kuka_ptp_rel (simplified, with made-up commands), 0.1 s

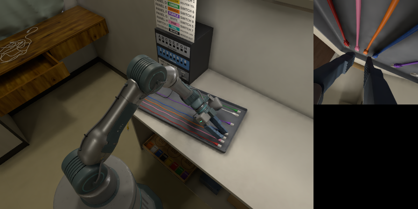R joints 2 50 98 -77 59 134, 616 -232 796, 7 -84 -54, 98 16 -13, 29. Torso joints 73. Base. Camera 61 -424 1681, 40 50 -77, 70 -71 -9

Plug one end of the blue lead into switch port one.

PTP_REL {A1 -0.02, A2 0.33, A3 -0.09, A4 -0.12, A5 -0.04, A6 0.27}
GRIP(33.5)
